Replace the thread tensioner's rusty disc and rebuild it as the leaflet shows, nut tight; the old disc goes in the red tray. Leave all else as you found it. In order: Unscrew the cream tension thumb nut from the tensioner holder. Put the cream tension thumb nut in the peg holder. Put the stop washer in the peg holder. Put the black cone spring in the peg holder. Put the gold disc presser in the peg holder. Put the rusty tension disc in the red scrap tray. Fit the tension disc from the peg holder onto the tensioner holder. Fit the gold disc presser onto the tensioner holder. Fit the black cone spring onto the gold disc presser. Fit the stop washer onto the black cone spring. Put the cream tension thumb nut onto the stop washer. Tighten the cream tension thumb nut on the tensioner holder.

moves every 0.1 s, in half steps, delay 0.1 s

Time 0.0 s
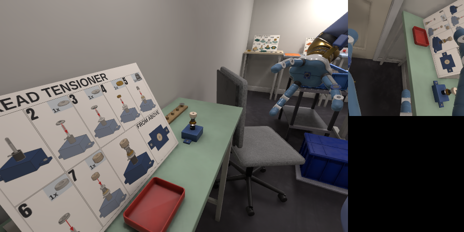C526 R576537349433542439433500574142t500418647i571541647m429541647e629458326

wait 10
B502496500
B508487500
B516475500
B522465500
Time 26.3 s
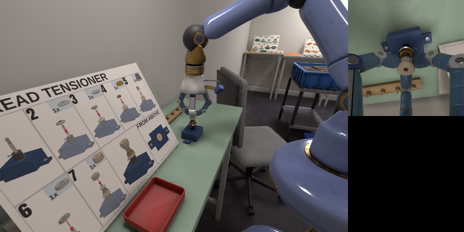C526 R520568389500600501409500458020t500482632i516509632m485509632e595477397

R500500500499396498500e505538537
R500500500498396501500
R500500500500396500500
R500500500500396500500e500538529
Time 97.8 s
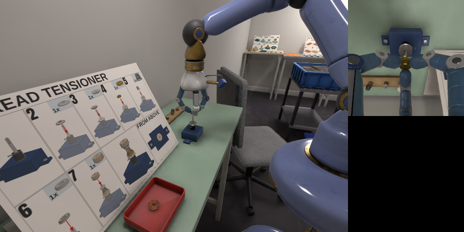C526 R520565389500600500416500445015t500483632i513507632m487507632e596476396

R500510500
R500510500
R500510500
R500510500
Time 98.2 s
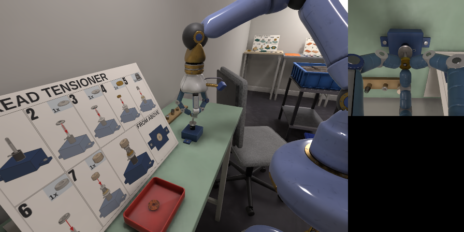C526 R520568389500600500416500445015t500483632i513507632m487507632e595476396

R502510499
R502510499
R500510500
R500510500
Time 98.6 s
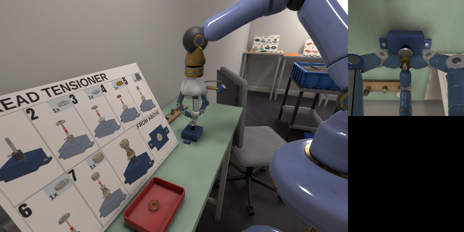C526 R520570389500600500416500445015t500483632i513507632m486507633e594477397

R500510500
R500508500
R500508500
R500510500
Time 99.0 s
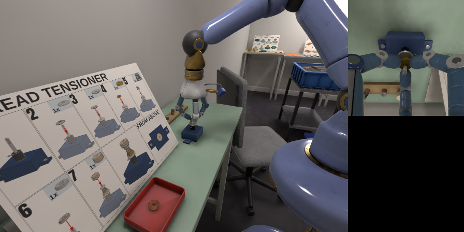C526 R520572389500600500416500445015t500483632i513507632m486507633e594478397

R500510500
R500506500
R500502500
hold
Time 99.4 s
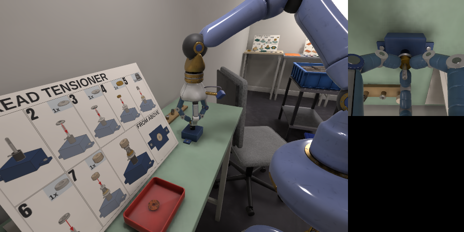C526 R520574389500600500416500445015t500483632i513507632m486507633e593478398

hold
Rt500501499i499499499m501500499
R500498500t500500499i499500500m501500500
Rt500499500i501501500m499501500
Rt500498500i502501500m498501500
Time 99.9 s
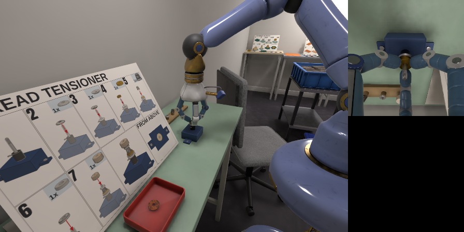C526 R520574389500600500416500445015t500483632i513507632m486507633e593478398

R500498500t500497501i503502500m497502500
R500496500t500494500i507504500m494504500
R500484500t500495500
R500470500
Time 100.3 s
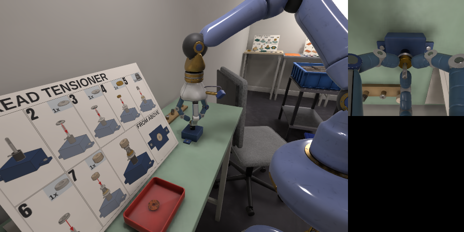C526 R520574389500600500416500445022t500480632i516509632m484509633e593478398

R500460500e514490493
R499456503e513492494
R491462520e504498499
R481474544e495510510
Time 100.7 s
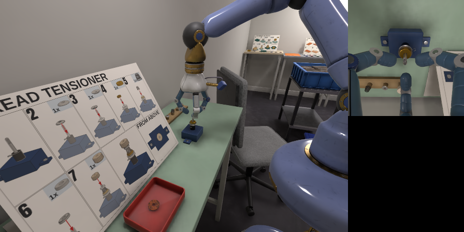C526 R520566389500600500416500445031t500476632i520512632m480511633e596476396

R468490568e484526523
R461502587e472540530
R457512595e465548530
R455522596e459552529
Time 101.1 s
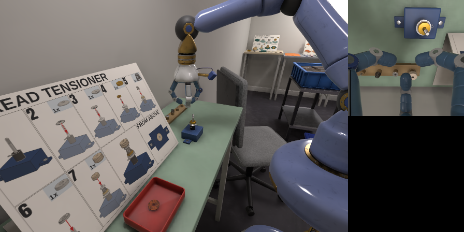C526 R513563406501600499416500445031t500476632i520512632m480511633e590484402

R459534594e458556527
R461544587e458560523
R472556566e467556519
R481562544504502502500e477546515
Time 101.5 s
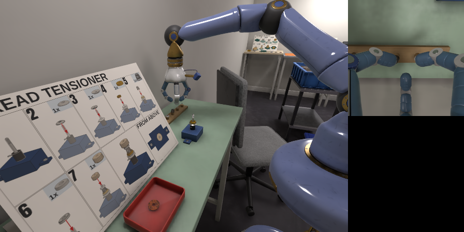C526 R505571426501600499416500445031t500476632i520512632m480511633e581497408

R488554522
R496540505
R499522498
R500512500
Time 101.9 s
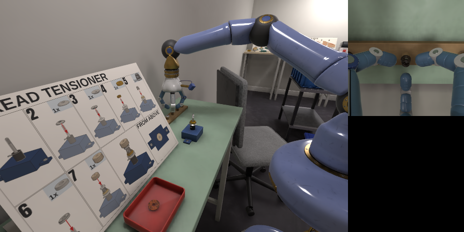C526 R503581430500600500416500446031t500476632i520512632m480511633e579502409

R500506500
hold
hold
Rt500503500i498499500m503499500
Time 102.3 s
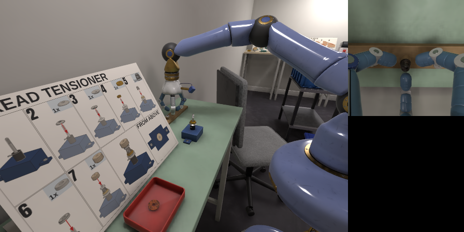C526 R503582430500600500416500446031t500476632i520512632m480511633e579502409

Rt500509500i493496500m507496500
Rt500512500i490494500m510494500
Rt500501500i499499500m501499499
Rt500501499i496498498m504497497
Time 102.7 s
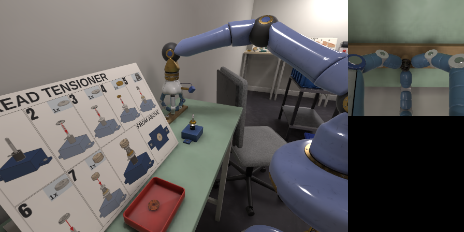C526 R503582430500600500416500446014t500486632i514508633m487508633e579502409

Rt500502500i497498500m503498500
Rt500503501i496498501m503498501
Rt500504501m502499501
Rt500500499i499499498m501500498
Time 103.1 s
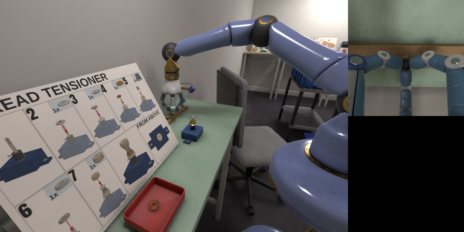C526 R503582430500600500416500446011t500486633i512507633m489506633e579502409

Rt500502497i497498496m504498496
hold
Rt500503498i495498497m504497498
Ri495498498
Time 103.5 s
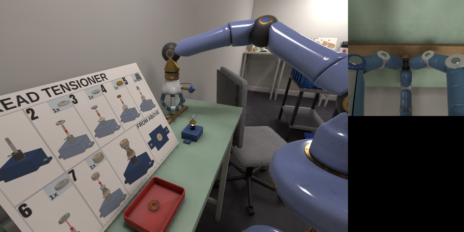C526 R503582430500600500416500446011t500486632i512506632m489506631e579502409

hold
hold
R500492500
R500484500
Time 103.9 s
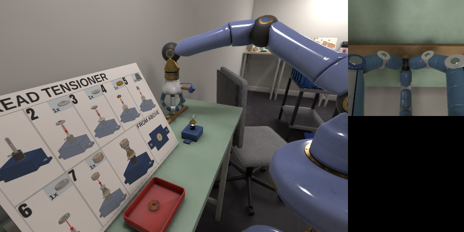C526 R503582430500600500416500446011t500486632i512506632m489506632e579502409

R500480500
R500480500
R502476499
R503472493
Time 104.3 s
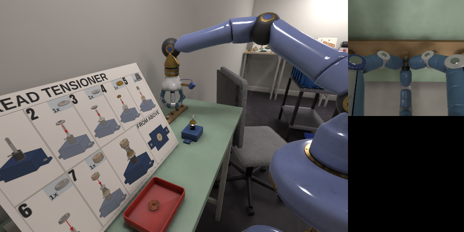C526 R503578430500600500416500446011t500486632i511506632m489506632e579501408

R508466483
R512458471
R522454453e528460489
R531456434e538452485
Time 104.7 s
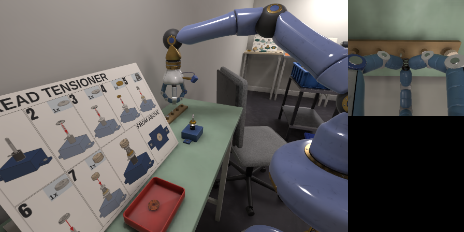C526 R505570425500600501416500446011t500486632i511506632m489506632e581495406

R536462424e539448479
R538472416e537452476
R539482413
R540488414
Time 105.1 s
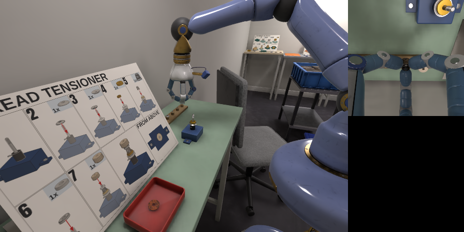C526 R512562407499600501416500446011t500486632i511506632m489506632e590484402

R535498422
R530508435
R521512455
R512512475
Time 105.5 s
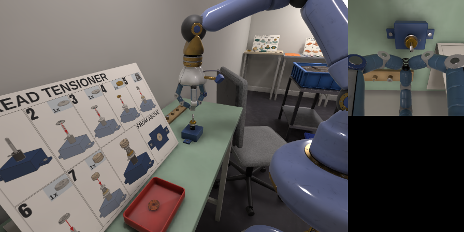C526 R520563390500600501416500446011t500486632i511506632m489506632e596474395

R504510488
R501508494
hold
hold
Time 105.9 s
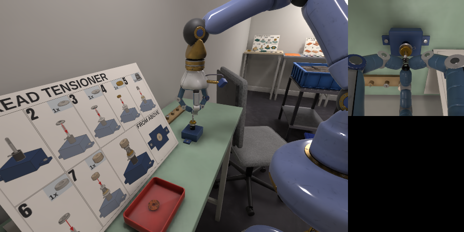C526 R521565389500600500416500446011t500486632i511506632m489506632e596474395

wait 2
R498502501
R498504501
R500506500
R502508499
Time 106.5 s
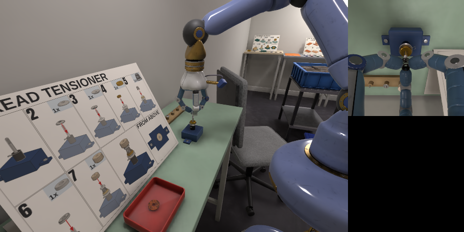C526 R520565389500600500416500446011t500486632i511506632m489506632e596475395

R500510500e499508510
R501510502
R501510502
R500510500
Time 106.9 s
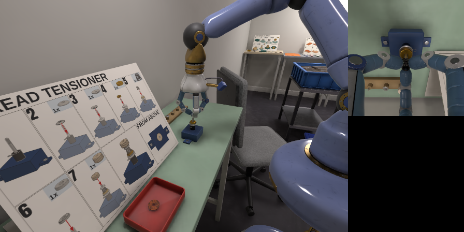C526 R520568389500600500416500446011t500486632i511506632m489506632e595476396

R500510500
R500510500t500503500m505497497
R499510498
R500510500
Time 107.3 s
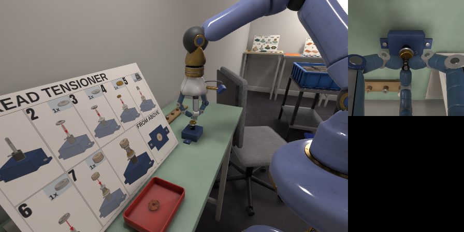C526 R520570389500600500416500446010t500486633i511506632m489506632e595477397

R500508500
R500508500
R500510500
R500508500
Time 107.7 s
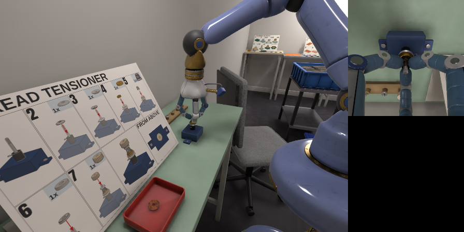C526 R520572389500600500416500446010t500486633i511506632m490506632e594477397

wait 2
Rt500502499i497499499m502499499
R500502500t500501500i499500500m501500500
R500500500t500499500i501500500m499500500
Rt500498500i502501500m498501500
Rt500497500i503501500m497501500
R500498500t500496500i503502500m497502500
R500486500t500493499i506504500m494504500
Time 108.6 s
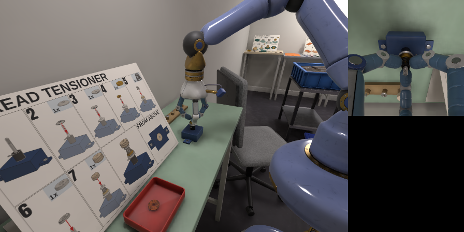C526 R520573389500600500416500446014t500484633i513507632m488506632e594478397

R500474500i505503500m494504500
R502466499
R499464503t500499500m498502501
R488468515m499501501
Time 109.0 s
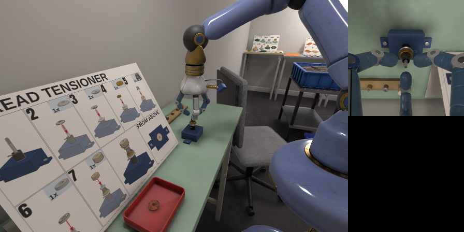C526 R520568389500600500416500446027t500478632i518510632m482510632e595476396

R475476531
R459490551e472532523
R446502564
R442514572
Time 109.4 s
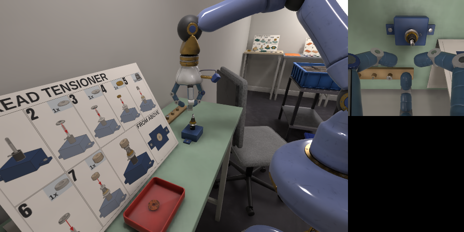C526 R515562396500600500416500446028t500478633i519511632m481511633e593478398

R442524572
R442538569
R448548563
R463556546
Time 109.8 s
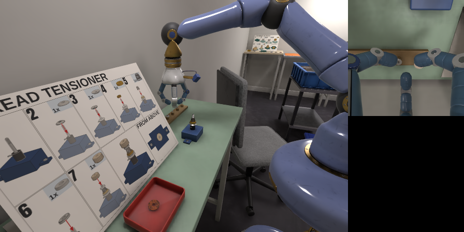C526 R502568411501600499416500446028t500478633i519511632m481511633e581490403

R477558527e477544515
R488550515
R496538505
R499524498
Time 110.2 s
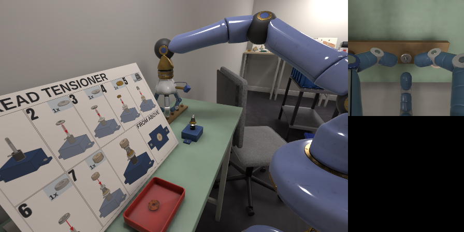C526 R497581419501600500416500446028t500478633i519511632m481511633e574501406

R500512500
hold
hold
hold
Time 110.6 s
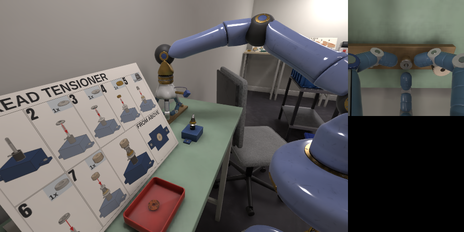C526 R497583419500600500416500446028t500478633i519511632m481511633e574501406

Rt500506500i495498500m505497500
R502500499t500511500i491495500m509495500
Rt500502499i497499499m503498498
Rt500500499i499499500m501499500
Rt500503500i497498500m503498500
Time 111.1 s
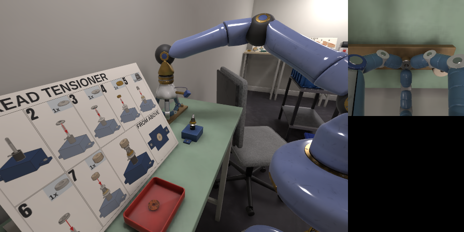C526 R497583419500600500416500446014t500485633i513508632m487508633e574501406

Rt500502499i497498499m503498499
Rt500500501i499499500m501499500
Rt500500499i499499499m502499499
R500500500t500503499i496498498m504498498
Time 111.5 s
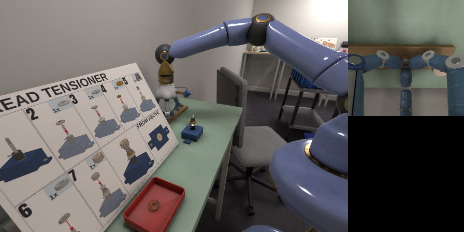C526 R497583419500600500416500446013t500485632i512507632m488507632e574501406

Rm505497497
hold
hold
Ri496497497
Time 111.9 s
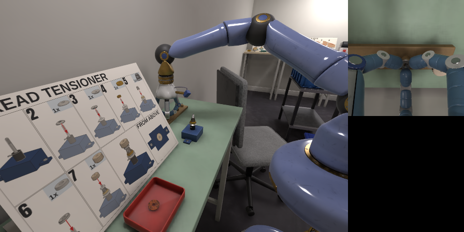C526 R497583419500600500416500446012t500486632i512507632m488507632e574501406

hold
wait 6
R500502500
hold
hold
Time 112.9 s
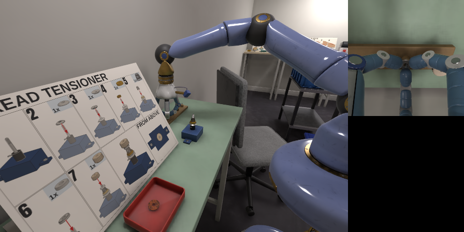C526 R497583419500600500416500446012t500486632i512507632m488507632e574501406

R500494500
R500486500
R500480500
R502478499
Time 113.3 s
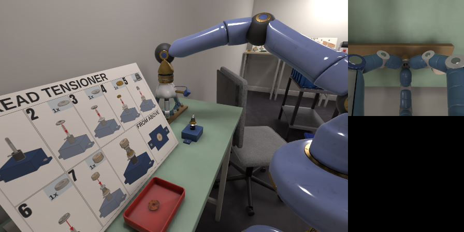C526 R497582419500600500416500446012t500485632i512507632m488506632e574501406

R503474498
R504470495
R512460485
R523452473t500503498m505499498
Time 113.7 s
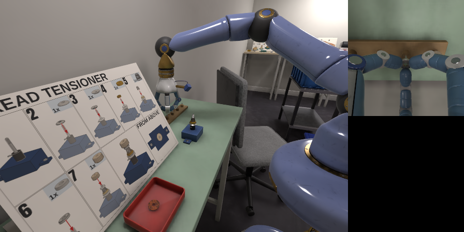C526 R497576418500600500416500446012t500485633i512507632m488506632e575498405

R537450454e539456491
R551454438
R560464430
R562476424
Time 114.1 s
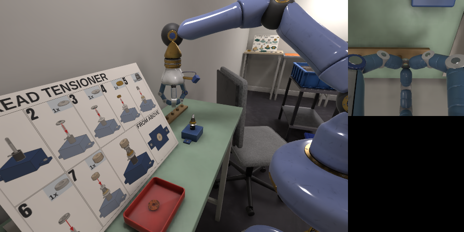C526 R507565406499600501416500446012t500485632i512507632m488507633e587483400

R560490427
R554502436
R537510454e523484492
R520514475
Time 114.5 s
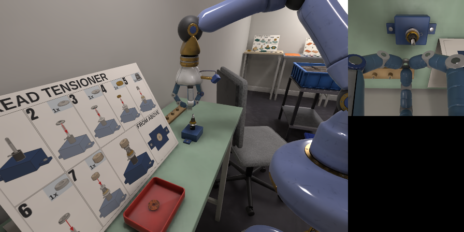C526 R518563393499600501416500446012t500485632i512507632m489507633e595475395

R508512490
R504508495
Ri496498498m504497497
hold
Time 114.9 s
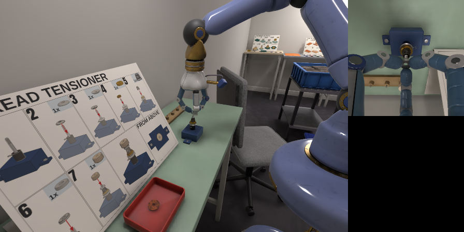C526 R520565389500600501416500446012t500485632i512507632m489507633e596475396

hold
R500500500
R500502500
R499504498
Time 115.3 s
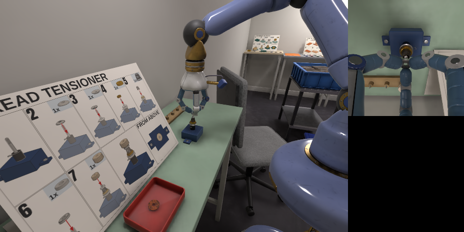C526 R520566389500600500416500446012t500485632i512507632m488507633e596475396

R499506498
R500508500
R501510502
R500510500
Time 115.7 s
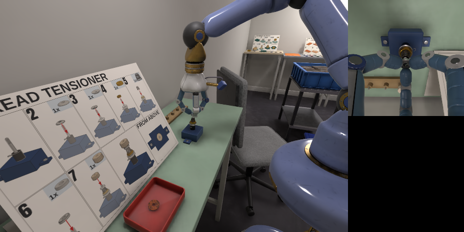C526 R520567389500600500416500446012t500485632i512507632m488507633e595476396

R502510499
R502508499
R500508500
R500508500
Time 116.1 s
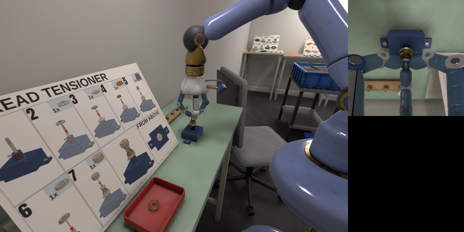C526 R520569389500600500416500446012t500486632i512507632m488507633e595476397

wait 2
Rt500504497i497497498
Rt500502499i499498499m502499499
R500500500t500500501i499500500m501500500
Rt500499500i501501500m499500500
